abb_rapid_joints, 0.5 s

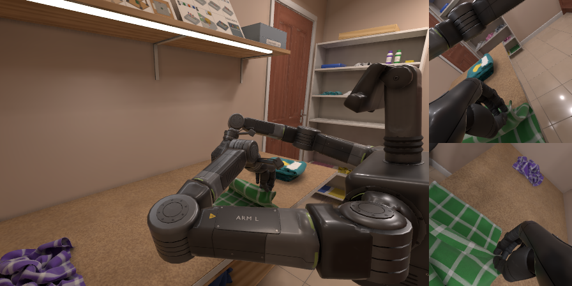R joints 106 12 -81 55 109 -81 -44, 599 -10 125, -1 -15 -99, 3 99 -15, 0, tips 16 43 122, 20 57 125, 4 56 124, -12 53 121, -27 55 109. L joints 94 40 -71 120 98 -57 -6, 391 -8 125, 2 -20 -98, -8 98 -20, 0, tips 15 -45 122, 21 -57 125, 4 -53 123, -12 -52 122, -28 -54 109. Torso joints 184. Base. Camera 19 611 468, 70 -67 -24, -69 -72 0
T_ROB_R: MoveAbsJ [105.7,12.1,-81.4,54.8,109.1,-81.4,-44.4], vmax, fine, tool0;
T_ROB_R: g_MoveTo 0.0;
T_ROB_R: Set_thumb [15.8,43.3,121.9];
T_ROB_R: Set_index [20.4,56.9,124.9];
T_ROB_R: Set_middle [4.3,56.0,124.0];
T_ROB_R: Set_ring [-12.4,53.2,121.4];
T_ROB_R: Set_little [-27.4,54.9,109.5];
T_ROB_L: MoveAbsJ [93.8,39.8,-71.5,119.8,98.3,-56.6,-6.0], vmax, fine, tool0;
T_ROB_L: g_MoveTo 0.0;
T_ROB_L: Set_thumb [15.2,-44.7,121.5];
T_ROB_L: Set_index [21.0,-57.2,124.9];
T_ROB_L: Set_middle [3.9,-53.1,123.3];
T_ROB_L: Set_ring [-12.2,-51.6,121.9];
T_ROB_L: Set_little [-27.7,-54.2,109.3];
Set_torso [183.7];
Set_base [0.0,0.0,0.0];

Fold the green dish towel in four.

T_ROB_R: MoveAbsJ [104.7,3.0,-85.5,48.2,108.0,-77.9,-43.4], vmax, fine, tool0;
T_ROB_R: Set_thumb [16.3,53.1,117.9];
T_ROB_R: Set_index [20.4,49.7,122.5];
T_ROB_R: Set_middle [4.6,55.0,123.9];
T_ROB_R: Set_ring [-12.5,53.2,121.4];
T_ROB_R: Set_little [-27.4,55.6,109.5];
T_ROB_L: MoveAbsJ [85.9,52.0,-70.3,123.3,103.4,-51.9,-19.2], vmax, fine, tool0;
T_ROB_L: Set_thumb [17.1,-52.1,118.4];
T_ROB_L: Set_index [20.4,-48.3,121.7];
T_ROB_L: Set_middle [3.9,-52.7,123.2];
T_ROB_L: Set_ring [-12.2,-51.5,121.9];
Set_torso [182.0];
